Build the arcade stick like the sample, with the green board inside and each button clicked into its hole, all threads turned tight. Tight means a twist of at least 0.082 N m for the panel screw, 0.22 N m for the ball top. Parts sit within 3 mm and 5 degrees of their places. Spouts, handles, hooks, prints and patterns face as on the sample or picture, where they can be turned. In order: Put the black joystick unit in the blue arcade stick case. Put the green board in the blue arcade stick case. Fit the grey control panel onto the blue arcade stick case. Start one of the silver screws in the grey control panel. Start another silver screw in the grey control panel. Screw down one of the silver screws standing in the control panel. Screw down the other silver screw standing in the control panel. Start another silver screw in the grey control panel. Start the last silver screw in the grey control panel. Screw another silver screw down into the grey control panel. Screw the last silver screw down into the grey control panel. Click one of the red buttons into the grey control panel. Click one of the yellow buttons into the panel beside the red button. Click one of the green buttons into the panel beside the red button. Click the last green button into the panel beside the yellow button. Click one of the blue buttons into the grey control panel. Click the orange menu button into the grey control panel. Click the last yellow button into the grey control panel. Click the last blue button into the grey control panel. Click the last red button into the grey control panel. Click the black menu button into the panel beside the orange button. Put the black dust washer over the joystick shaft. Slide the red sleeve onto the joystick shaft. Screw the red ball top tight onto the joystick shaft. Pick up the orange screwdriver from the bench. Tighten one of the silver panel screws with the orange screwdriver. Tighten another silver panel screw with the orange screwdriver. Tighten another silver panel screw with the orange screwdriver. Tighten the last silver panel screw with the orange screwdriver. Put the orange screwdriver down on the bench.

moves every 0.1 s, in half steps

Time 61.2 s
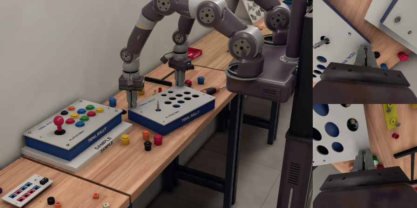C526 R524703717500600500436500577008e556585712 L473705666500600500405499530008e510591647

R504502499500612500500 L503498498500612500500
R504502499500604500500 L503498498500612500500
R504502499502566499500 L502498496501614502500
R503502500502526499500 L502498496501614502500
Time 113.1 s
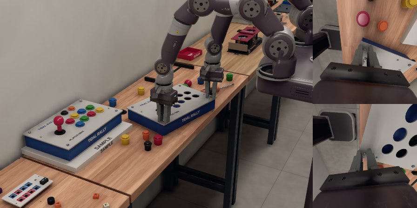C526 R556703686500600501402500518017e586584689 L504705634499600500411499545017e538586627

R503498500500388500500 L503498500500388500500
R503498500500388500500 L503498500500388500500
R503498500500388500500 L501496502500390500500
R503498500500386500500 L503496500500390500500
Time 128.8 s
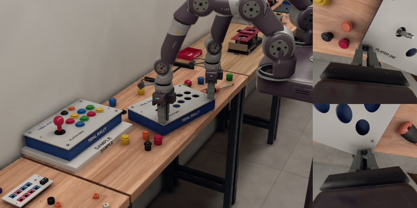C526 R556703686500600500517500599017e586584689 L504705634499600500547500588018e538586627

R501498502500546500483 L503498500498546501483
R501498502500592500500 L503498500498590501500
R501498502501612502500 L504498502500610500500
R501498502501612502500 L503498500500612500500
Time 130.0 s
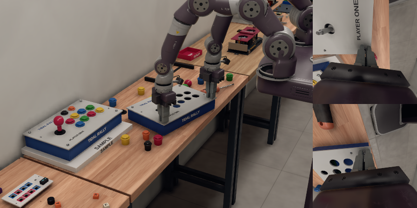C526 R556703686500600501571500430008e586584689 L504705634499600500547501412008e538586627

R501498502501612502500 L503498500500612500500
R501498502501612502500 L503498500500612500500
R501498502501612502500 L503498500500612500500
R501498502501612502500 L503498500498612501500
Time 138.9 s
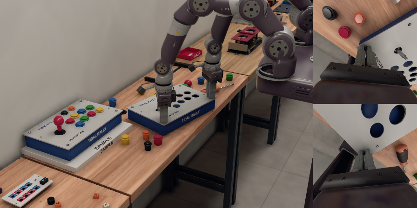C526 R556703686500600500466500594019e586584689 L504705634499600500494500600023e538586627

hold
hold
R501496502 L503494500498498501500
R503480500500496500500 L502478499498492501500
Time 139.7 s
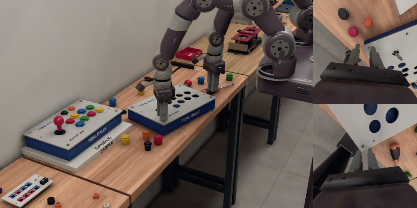C526 R559694689500600500453500589020e591576691 L502699628499600500476500597032e539582622

R546452546500462500500 L482526434500462500500
R548460549499462498500 L487544452500466500500
R552462551500462497500 L493548473498472501500
R553466553502464499500 L499532488498484501500
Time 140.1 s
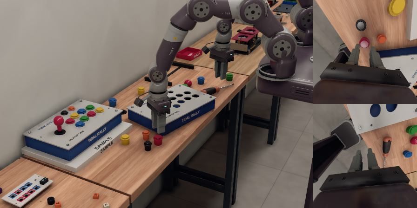C526 R569685699500600499431500573020e600567698 L499706617500600500453500588032e535589615

R554466554502464499500
R556466553502462499500
R555466552502462499500 L503498500
R555468552502462499500
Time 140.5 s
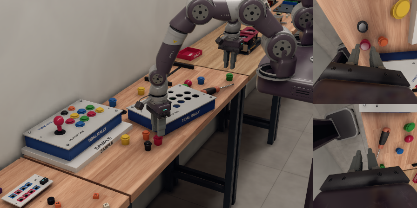C526 R580678710499600500414499552020e610560703 L499708617499600500451500587032e534590615

R553468553500464497500
R553468553500464497500
R552468554500462500500
R554466554500462500500
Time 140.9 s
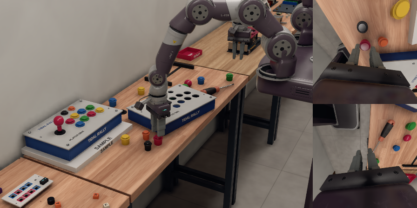C526 R590672721499600499404500527020e621554708 L499708617499600500451500587032e534590615

R553468553502464499500
R549472546502468499500
R539476541502472499500
R525484524
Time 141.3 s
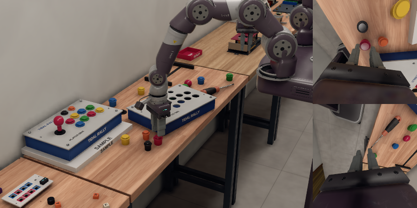C526 R600666731499600500400499504020e630551709 L499708617499600500451500587032e534590615

R511494509502494499500
hold
hold
hold
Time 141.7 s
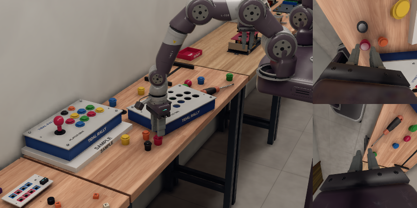C526 R601665732500600500400500501020e631550709 L499708617499600500451500587032e534590615

hold
hold
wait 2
L503504500
L503510500
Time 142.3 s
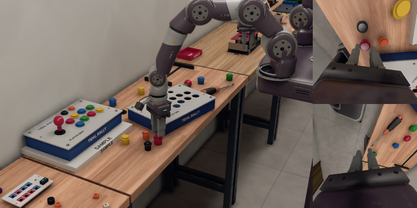C526 R601665732500600500400500501020e631550709 L499709617499600500451500587032e534591615

L502516499
L500518500
L500514500
L503508500
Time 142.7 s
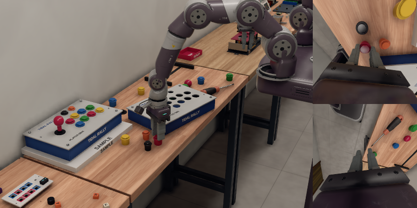C526 R601665732500600500400500501020e631550709 L499712617499600500451500587032e533594615

L503502500
hold
hold
L502498499500500500468
hold
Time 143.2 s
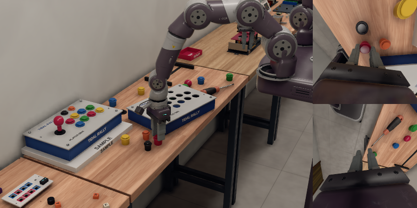C526 R601665732500600500400500501020e631550709 L499713617499600500451500587032e533594615

hold
hold
L501488502500496500500
L501470502500492500500
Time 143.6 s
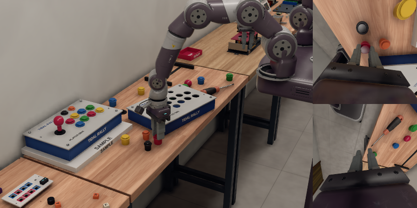C526 R601665732500600500400500501020e631550709 L499711617499600500450500586026e533594615

L502446503500484500500
L506422505500474500500
L513410518500466500500
L520410535500464500500
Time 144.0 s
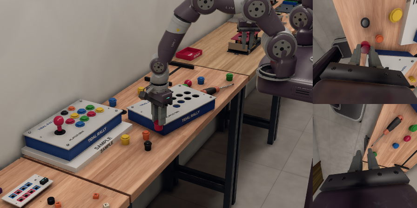C526 R601665732500600500400500501020e631550709 L500695619498600500433499575026e538582616

L528426556500462497500
L537450575500462497500
L544474587500464497500
L547492592502464499500
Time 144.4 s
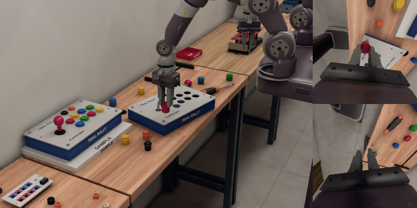C526 R601665732500600500400500501020e630550709 L507686635499600499416500554026e546572624

L547504592502464499500
R502498499500500500500 L547508592502464499500
L547510592502462499500
L547510592500462500500
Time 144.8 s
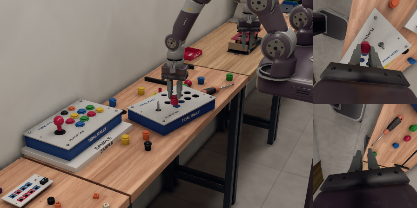C526 R601665732500600500400500501020e630550709 L517688655499600500404500529026e551572636

L547510592500464500500
L547510592503464500500
L546512593503464500500
L544514591502464499500
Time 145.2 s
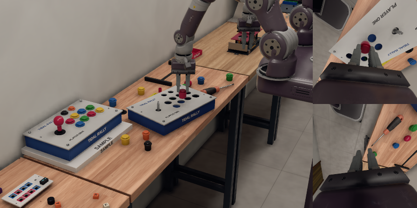C526 R601665732500600500400500501020e630550709 L526691674499600499400499503026e556575648

L541520579502466499500
L533526562502468499500
L521522539503478500500
L509512516503490500500
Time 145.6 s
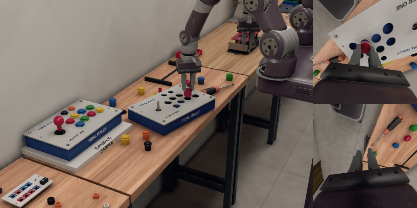C526 R601665732500600500400500501020e630550709 L531695686499600500401499484026e559580657

hold
L502500499
hold
hold
hold
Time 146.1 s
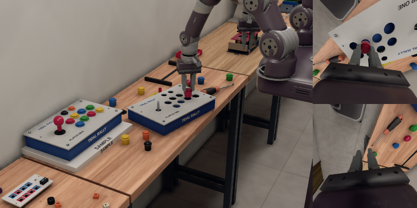C526 R601665732500600500400500501020e631550709 L532696686499600501401500484026e559580658

hold
L500498497
L499498496
hold
hold
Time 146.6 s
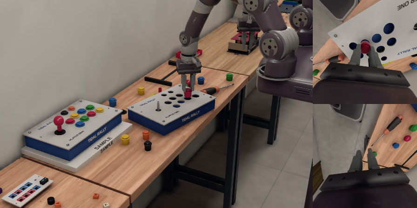C526 R601665732500600500400500501020e631550709 L531696686499600500401500484026e558580657

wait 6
L502506499
L502512499
L502516499
L500518500
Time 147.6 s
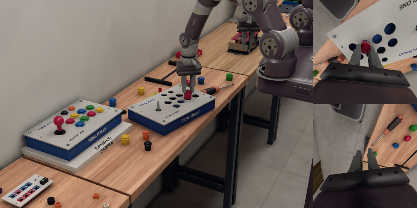C526 R601665732500600500400500501020e630550709 L531698686500600500401500484026e558582658

L502520499
L502522499
L503524498
L500522497
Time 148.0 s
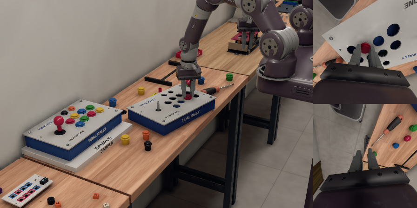C526 R601665732500600500400500501020e631550709 L531703686500600500401500484026e556586660

L500520497
L503522498500498500500
L503528498
L503534498
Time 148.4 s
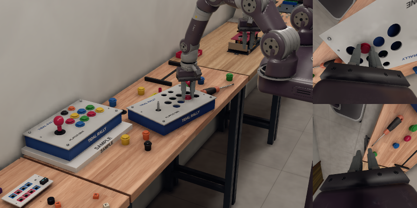C526 R601665732500600500400500501020e630550709 L531704686498600501401499483026e556587660

hold
hold
L503522498
L502512499
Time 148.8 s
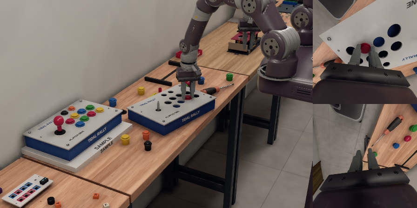C526 R601665732500600500400500501020e630550709 L531704686499600501401499483026e556587660

L502502499
L502496499
L502494499
hold
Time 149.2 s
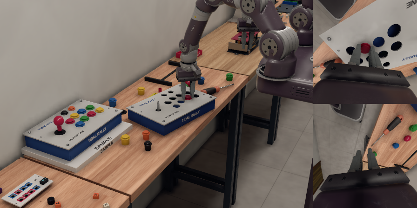C526 R601665732500600500400500501020e631550709 L531704686499600500401499483026e556587660

hold
L502494499500500500510
L502494499500500500506
hold
L503498498
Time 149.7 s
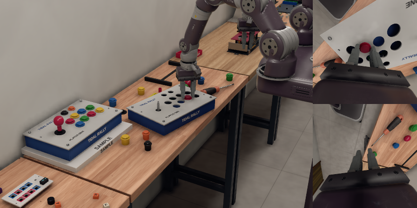C526 R601665732500600500400500501020e631550709 L531703686499600500401499483032e556586660

L500490497
L500474497500496500500
L494462482500486500500
L481458454500474500500
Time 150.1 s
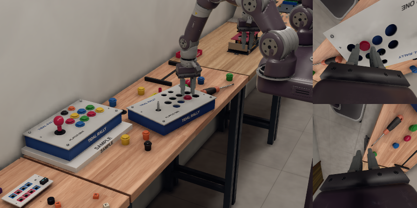C526 R601665732500600500400500501020e631550709 L531699685499600500402499479032e557582658

L470466428500468500500
L464482413500464500500
L460498408500464500500
L456504409500464500500
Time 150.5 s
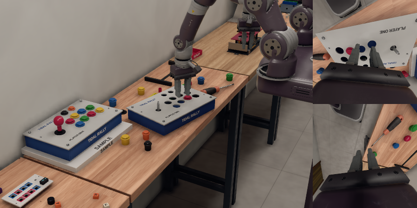C526 R601665732500600500400500501020e630550709 L523695668499600501410500455032e553577647

L452508411497464500500
L449508413497464500500
L443508418498464501500
L436506423498464501500
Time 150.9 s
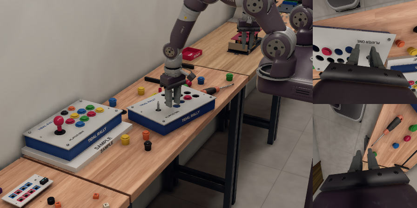C526 R601665732500600500400500501020e631550709 L512696650500600501425500434032e545579636

L430508427498464501500
L424508434498464501500
L420508437498464501500
L418506441498464501500
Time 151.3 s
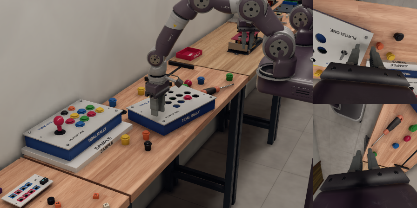C526 R601665732500600500400500501020e631550709 L497698636500600500445500416032e537585627

L416506445500464503500
L416508445500464503500
L417514447498464501500
L418522448498464501500
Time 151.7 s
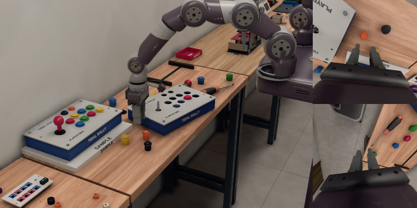C526 R601665732500600500400500501020e631550709 L479700624500600500469500405032e529595619

L431532456500466503500
L453540470500470503500
L475534483500480503500
L492516496500490503500
